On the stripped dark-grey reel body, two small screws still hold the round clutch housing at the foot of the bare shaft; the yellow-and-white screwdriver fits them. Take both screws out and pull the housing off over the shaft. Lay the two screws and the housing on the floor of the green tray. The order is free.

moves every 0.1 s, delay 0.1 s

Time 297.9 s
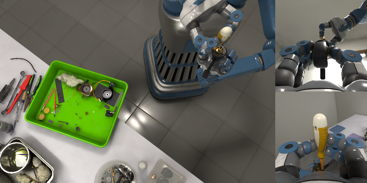C572 R549609318552517417418536456012t500482606i515517609m485516608e478599429 L560645326485401492417508555023t500523615i515478617m485478617e641688357

hold
hold
L500499500
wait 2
R500499501
R500499502
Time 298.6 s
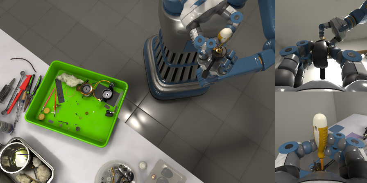C572 R549609318551518416417536457012t500482606i515517609m485516608e481597430 L560645326485401492417508556023t500523615i515478617m485478617e640688356

R501499502
R501500501
hold
R501501501
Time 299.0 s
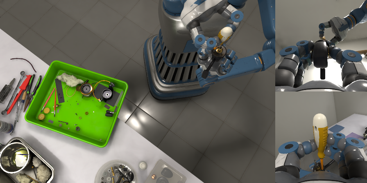C572 R549609318551518416417536457012t500482606i515517609m485516608e482597431 L560645326485401492417508556023t500523615i515478617m485478617e640688356

hold
R501500500
R502500500
hold
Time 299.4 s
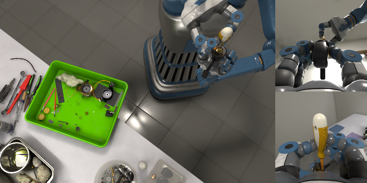C572 R549609318551518416417536457012t500482606i515517609m485516608e483596431 L560645326485401492417508556023t500523615i515478617m485478617e640688356

hold
R501499500
hold
hold
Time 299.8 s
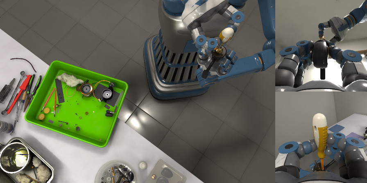C572 R550609318551518416417536457012t500482606i516517609m485517608e484595431 L560645326485401492417508556023t500523615i515478617m485478617e641688356

hold
hold
Rt500508496i499490493m499491494
R499500500
hold
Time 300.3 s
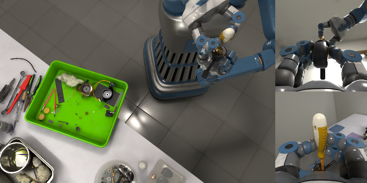C572 R550609318551518416417536457012t500482607i516517609m485516608e484595431 L560645326485401492417508556023t500523615i515478617m485478617e641688356

hold
R500500500
Li490514491m508511495
R499500500
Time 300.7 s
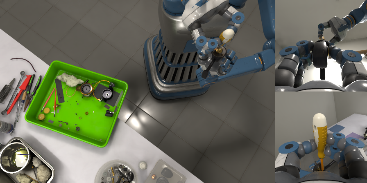C572 R550609318551518416417536457012t500482607i515517609m485516608e485594431 L560645326485401492417508556022t500523615i515478617m485478617e641688356

hold
hold
R500499500
Rt500509494
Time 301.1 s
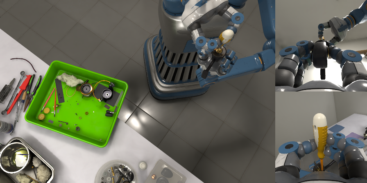C572 R550609318551518416417536457012t500482607i515517609m485516608e485594431 L560645326485401492417508556023t500523615i515478617m485478617e641688356

hold
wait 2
R499499501
hold
hold
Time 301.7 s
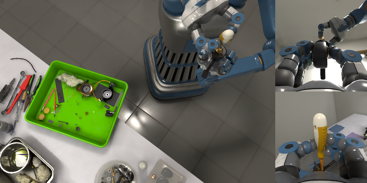C572 R550609318551518416417536457012t500482607i515517609m485516608e485594431 L560645326485401492417508556023t500523615i515478616m485478617e641688356

R499500501e497503499
hold
hold
hold
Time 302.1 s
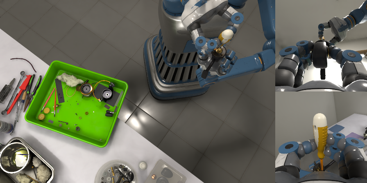C572 R550609318551518416417536457012t500482607i515517609m485516608e484595431 L560645326485401492417508556022t500523615i515478617m485478617e641688356

Rm499492495
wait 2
R499498502499500500500e514491510
R499498503498500499500e527483515
R501499503498499500500e523487511
R501499502497499500500e512494505 L500499500
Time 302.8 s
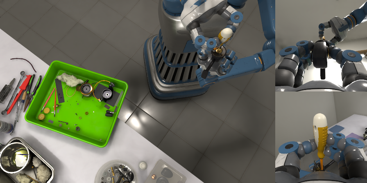C572 R549609319552516416417536456012t500482607i515517609m485516608e490591434 L560645326485401492417508556023t500523615i515478616m485478617e640688356

R500499502
R500499503497500500500
R500499503497500500500
R500499502498500499500
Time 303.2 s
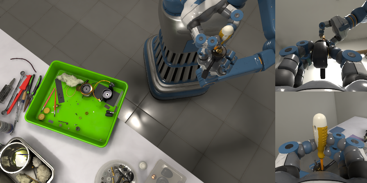C572 R549609319552513416418534454012t500482607i515517609m485516608e493590436 L560645326485401492417508556023t500523615i515478616m485477617e640688356

hold
R499499501499500500500
hold
hold
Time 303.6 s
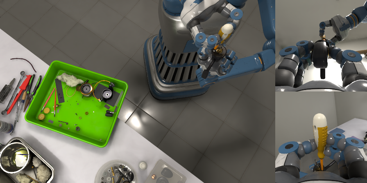C572 R549609320552511416418533453012t500482607i515517609m485516608e495589437 L560645326485401492417508556023t500523615i515478616m485477617e640688356

hold
Rt500510493m500493496
hold
R499500500 Li490514492m509512494
hold
hold
R500500501
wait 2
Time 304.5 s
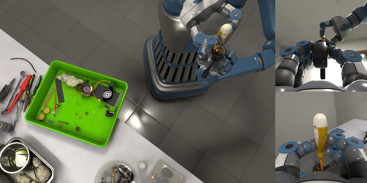C572 R549609320552511416418533453012t500482607i515517609m485516608e494589437 L560645326485401492417508556023t500523615i515478617m485478617e640688356

R499500500
hold
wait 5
R501499500
hold
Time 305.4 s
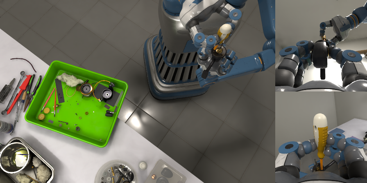C572 R549609320552511416418533454012t500482607i515517609m485516608e494589437 L560645326485401492417508556023t500523615i515478617m485478617e640688356

R500500500
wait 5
R500499500
hold
R500499500
